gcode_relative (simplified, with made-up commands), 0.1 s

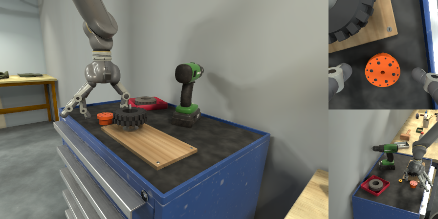R 531 -170 42, 0 0 -100, -37 93 0, 95, tips 0 -62 176, 30 124 157, 0 56 178, -30 121 160. Base. Camera -114 -358 240, 96 -3 -27, -2 -100 4

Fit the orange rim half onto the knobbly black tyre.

G91 G1 X0.3 Y-0.1 Z-0.4 A0.0 B0.0 C0.0 S79.8
M100 (thumb) 0.0 2.0 0.0
M100 (middle) 0.0 -2.8 0.0
